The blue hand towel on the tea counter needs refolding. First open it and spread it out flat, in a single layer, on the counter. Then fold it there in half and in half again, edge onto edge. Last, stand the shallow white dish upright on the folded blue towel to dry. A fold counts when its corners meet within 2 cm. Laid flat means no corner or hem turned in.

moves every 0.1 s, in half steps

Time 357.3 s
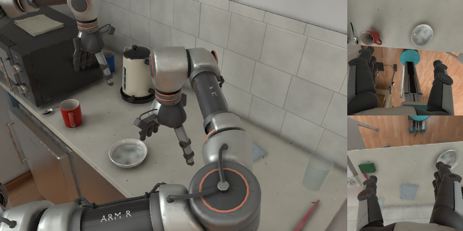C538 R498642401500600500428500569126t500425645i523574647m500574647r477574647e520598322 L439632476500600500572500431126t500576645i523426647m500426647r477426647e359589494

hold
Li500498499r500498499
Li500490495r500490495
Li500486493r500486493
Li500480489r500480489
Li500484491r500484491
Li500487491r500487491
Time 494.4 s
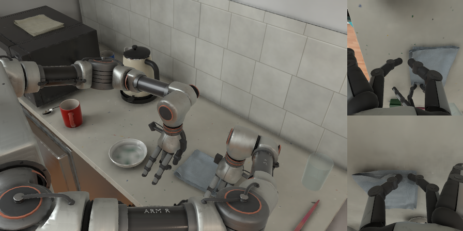C538 R544709420489599508444500417010t500485645i523601631m500513647r477603629e532631338 L502696436500600500569500572011t500515645i523398629m500486646r477398629e441643492

Rm500505502 L504502501
hold
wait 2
R501506498
R503502497
R504496495 L504502501
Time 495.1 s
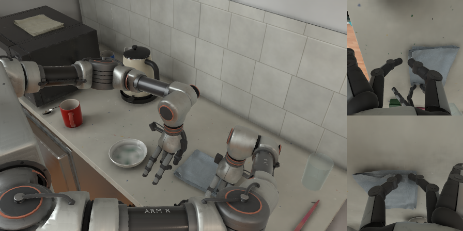C538 R544709420489599508444500417013t500484646i523601631m500515647r477603629e532631337 L502696436500600500569500572011t500515645i523398629m500486646r477398629e441643492

R508488494500500503500m500504501 L507504504
R512482489502500504500m500502500 L515506504
R517478486503500505500t500502499m500498499 L520506507
R520480485505500507500m500496499 L523508507
R520484485503500505500t500503499 L525510508
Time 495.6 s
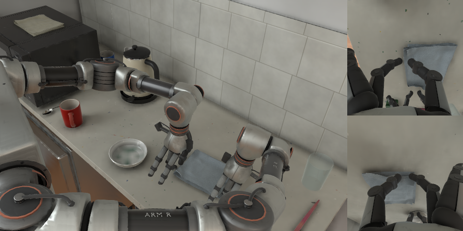C538 R548704417484598510444500417014t500483646i523601631m500515647r477603629e532630334 L507698437499600500569501572011t500515645i523398629m500486646r477398629e442643490

R515490489503500503500t500502499 L520508507
R508494494503500503500m500499499 L513504506
R503496497
hold
R500500500
hold
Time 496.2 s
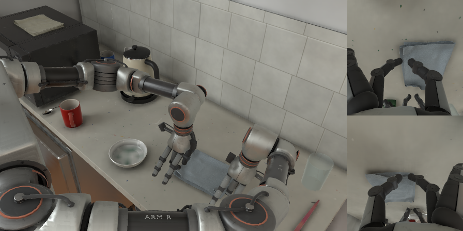C538 R550703416483598512444500417011t500485645i523601631m500514646r477603629e533630332 L509698438500600500569500572011t500515645i523398629m500486646r477398629e443643489

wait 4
L498500499
hold
L500500500
hold
L502502501
R499504502500502500500 L506504500
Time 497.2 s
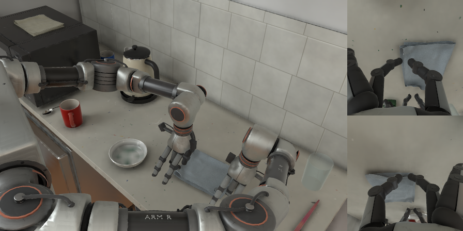C538 R550703416483598512444500417011t500485645i523601631m500514646r477603629e533630332 L509699438500600500569500572011t500515645i523398629m500486646r477398629e443643489

R495506503498504499500 L511510499
R491510505498506499500 L518514500
R488512508498508499500 L524518499
R487516510497508497500e499498510 L524524499
R488518508498506496500e501496511 L521526500
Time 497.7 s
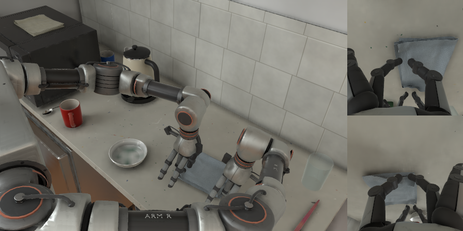C538 R547706417485598511439499421011t500485645i523601631m500514646r477603629e532630333 L515703438499600500569501572011t500515645i523398629m500486646r477398629e446644484

R491518508500504497500 L516524500
R492516506500504500500 L507520501
R493516505 L502518501
R497514503 L499514502
R499510502 L497510500
